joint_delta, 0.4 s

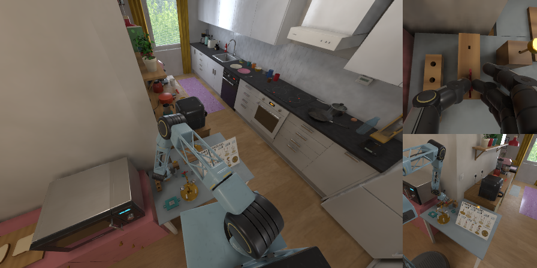R joints -22 79 19 98 50 -38 52, 646 361 99, 47 1 -88, 13 -99 6, 0, tips 0 -10 175, 30 31 183, 0 12 178, -30 32 184. Torso joints 885. Base. Camera 17 184 1236, 66 -17 -73, -25 -97 0

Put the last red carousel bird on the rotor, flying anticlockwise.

R502485502514504500498500t500508496i500503501m500492497r500504501 B500500500
